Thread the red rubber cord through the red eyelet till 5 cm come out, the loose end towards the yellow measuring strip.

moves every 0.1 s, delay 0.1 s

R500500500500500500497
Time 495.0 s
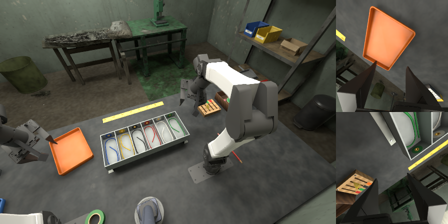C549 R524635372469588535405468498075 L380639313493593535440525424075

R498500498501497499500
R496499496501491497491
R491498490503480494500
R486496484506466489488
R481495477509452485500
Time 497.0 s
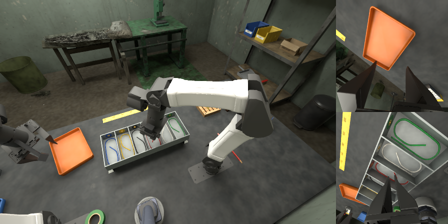C549 R487634335479598502590521462013 L380639313493593535440525424075

R492512496505471491500
R496511500503482493500
hold
hold
R501502501
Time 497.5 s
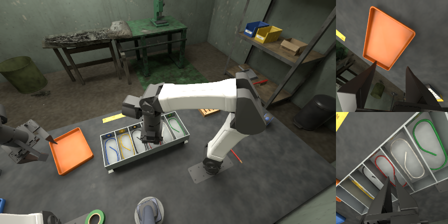C549 R484638333486599501599514492013 L380639313493593535440525424075

hold
hold
R502506501500499497500
R502511501499499495500
R502519500498499491500
R502524500498499489500
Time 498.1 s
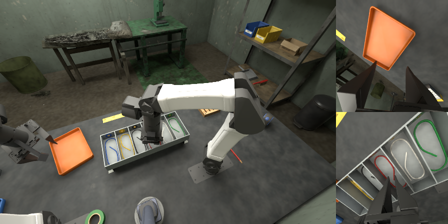C549 R484639333488599501599512493013 L380639313493593535440525424075

R502524500498499489500
R501519501498499491500
R501513502499499493500
R500509502
R500505502500499497500
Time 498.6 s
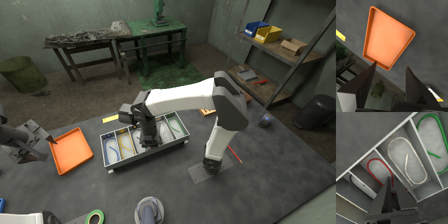C549 R485647333501600497600499493013 L380639313493593535440525424075

hold
hold
hold
hold
R500503501500499499497
hold
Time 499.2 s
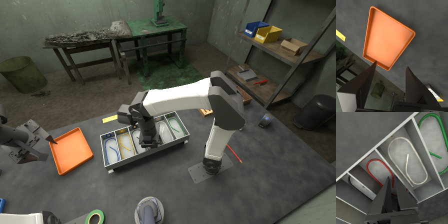C549 R485648333502600497600497493013 L380639313493593535440525424075

R501503501500499499497
hold
R502503501500500499497
hold
hold
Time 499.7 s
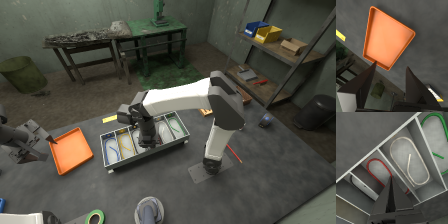C549 R484648333501600497600498493003 L380639313493593535440525424075

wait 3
R503498500
R502493500
R502483500500501499500
R501475500500504499500
R502472500500513501500
R504474499499525503500
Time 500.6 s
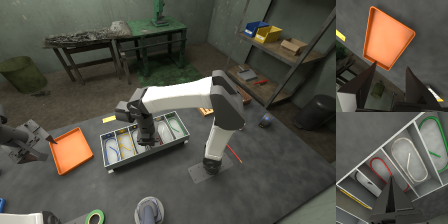C549 R483643334500600497600500492002 L380639313493593535440525424075

R505482499498540505500
R505489499496553508500 L501500501500500500497
R503494499494562510500 L506499503501501499500
R500496498493567512500 L514497507503502497491
R496497498492569514500 L528493514507505494500
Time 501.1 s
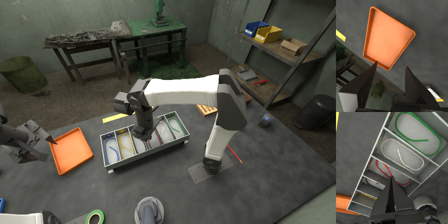C549 R484638335492600497585506448002 L380639313493593536440525424063

R493499498490570515500 L544488522511507490489
R493500498488570516500 L559485532514510485500
R492500498486570517500 L570482540517513481488
R491500498484570517500 L577483544517514477500
R490500498482569518500 L580485545517516475489
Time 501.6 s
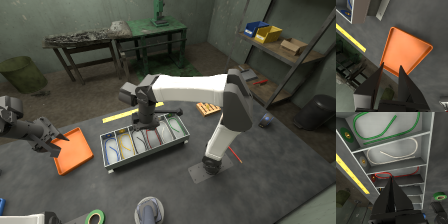C549 R484637335474597500523507403003 L398635321509589545434540436040

R490501497480568518500 L582488545515517474500
R490501497478567519500 L583490546514518473493
R488501497477566521500 L585491547512519472500
R487501498475564522500 L587492548511520471500
R486503499475559520500 L587493550510521471500
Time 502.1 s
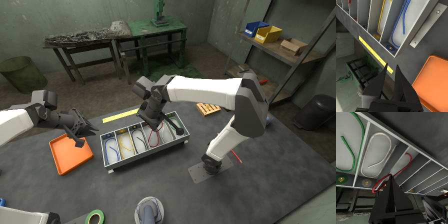C549 R484639335458590508449484415002 L428635335544575549437565457022

R485505501477552517500 L587495549508522472500
R484508503481540512500 L583497543506522474500
R484510505485528506500 L577498535504521477500
R486510507489518502500 L565499524502519481500
R488510509492511500500 L552500515501515486500
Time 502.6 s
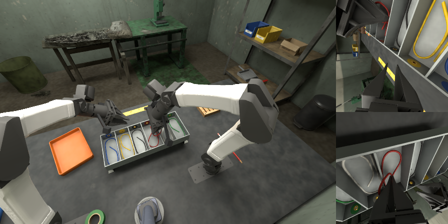C549 R482643336452587511418460458002 L458638351575556536449583476022

R492507509 L537500507500511491500
R495505509498504499500 L525500502500507494500
hold
hold
hold
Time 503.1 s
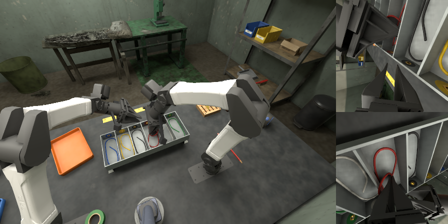C549 R479645337452587508416457466002 L470639353583549527454587482022

L502497501500501498500
hold
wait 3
R500501507502502499500
R500501509
R499501510502503499500
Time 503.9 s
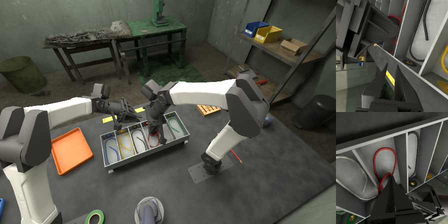C549 R479645337452587508416457466002 L470638354583548527455587483022

R499500511
R499500512502503499500
R499499512
R499500512502503499500
R499500511
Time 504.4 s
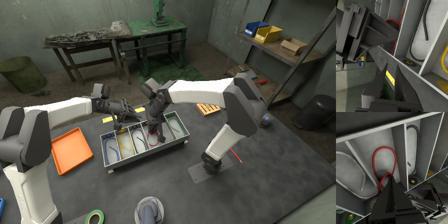C549 R478645340452587509416457468002 L470638354583548527455587483022

hold
hold
hold
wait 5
R499500505
R498500507
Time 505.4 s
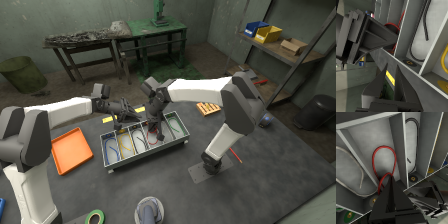C549 R477644342452587510415457469002 L470638354583548527455588483022

R498500509502502499500
R498499510
R498499510502502500500
R498498510501502500500
R498498509501502500500
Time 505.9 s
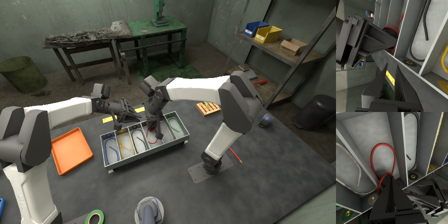C549 R477644344453587511415458470002 L470638354583548527455588483022

hold
hold
R500500503
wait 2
L504499498
L507499497499502499500
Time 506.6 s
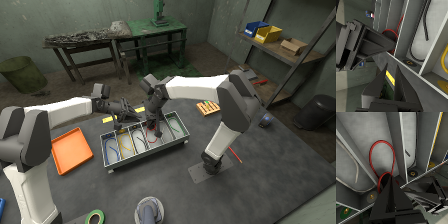C549 R476644345452587512414457471002 L470638354583548527455588483022

L511499495499503499500
L515500494499504499500
L516501494499505499500
L516502495
L514503496499504499500
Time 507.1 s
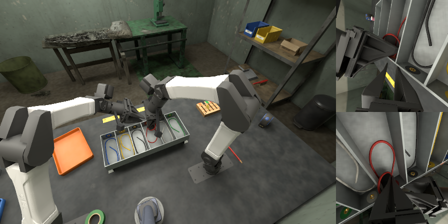C549 R476644345453587512414457471002 L474638352584548524454588485022

L512504498499503499491
L510504499499503499500
L508503500
L506502500
hold
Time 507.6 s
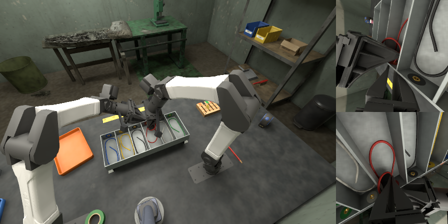C549 R476644345453587512414457471002 L478640352585548521454588486013

L502500499499501499500
hold
hold
L502500499499501499497
hold
L501500499499501499497
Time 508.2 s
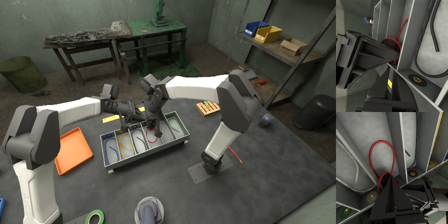C549 R476644345453587512414457471002 L479640352585548521454588486010

hold
L501499499499501499497
hold
hold
hold
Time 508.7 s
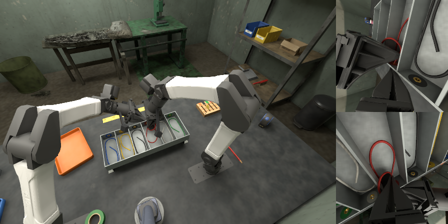C549 R476644345453587512414457471002 L479640352585548521454588486000

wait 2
R500500503501501500513
hold
R501501503
hold
R504500504
R504496503 L500500501
R505487501 L498500504500500499500
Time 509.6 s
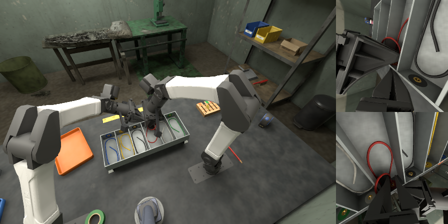C549 R475643345451586511415456470015 L479640352585548521454588486000

R506477499501501498500 L497500507500499499500
R510468497501501500500 L496500511501498499500
R517464497500501503500 L494500515502498499500
R528465500501503507500 L493501519502497499500
R539467504501504513500 L493501519502497499500
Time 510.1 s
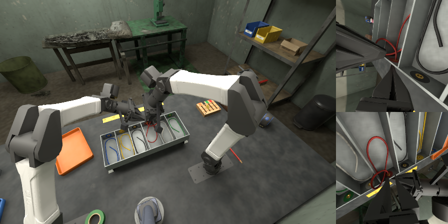C549 R477633347449584515416454471015 L477640355585548522455588486000

R545470508503503519500 L493501518502497499500
R547473510504502522500 L494501518502497499500
R540476509504500522500 L494502519
R528478505505498520500 L494502518502498499500
R515482501504496516500 L495501516502498499500
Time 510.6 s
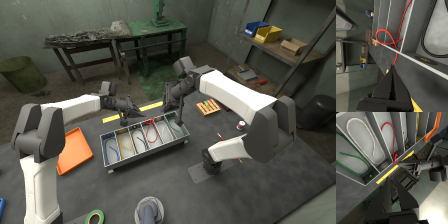C549 R496623352435572526424439478015 L474641362585547526455589486000

L496501511
R499492498 L498500508
hold
hold
hold
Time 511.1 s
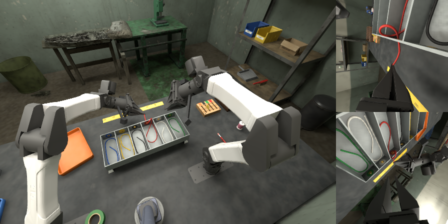C549 R498619352428564526431432475015 L473641365584546528456589487000

hold
L499500501500499500525
hold
hold
hold
L498498502
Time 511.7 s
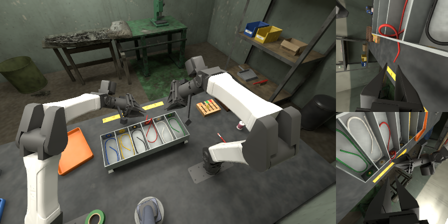C549 R498619352427564525431432475015 L473641365584546528456589487025

L496496501
L490492499
L483487496500498501500
L475481489501495504500
L469476480501493508500
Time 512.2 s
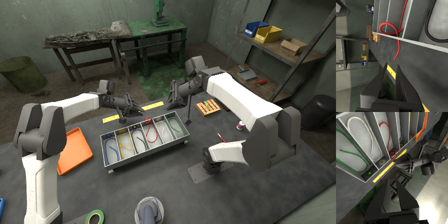C549 R498619352427564525431432475015 L471640366584546529456589487025

L465473474501490511500
L462472474501487514500
L463477476501487514500
L469485480500489512500
L477495486499492510500
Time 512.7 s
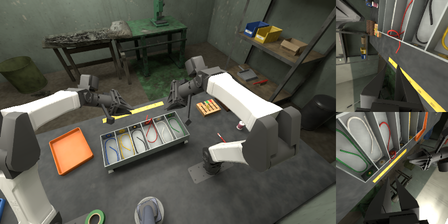C549 R498619352427564525431432475015 L459627358576552540450585484025

L485501491
hold
hold
hold
hold
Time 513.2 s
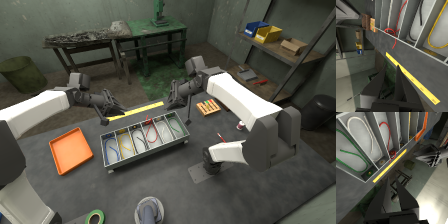C549 R498619352427564525431432475015 L454625354569557544445581480025

hold
hold
hold
hold
hold
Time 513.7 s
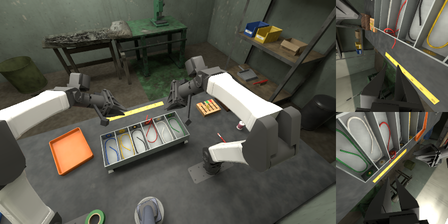C549 R498619352427564525431432475015 L454626354569558544445581480025

hold
hold
hold
hold
hold
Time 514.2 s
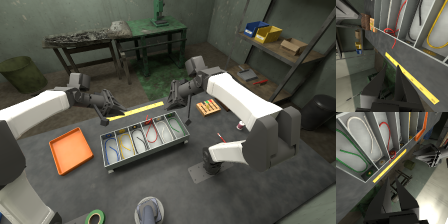C549 R498619352427564525431432475015 L454626354569558544445581480025

done
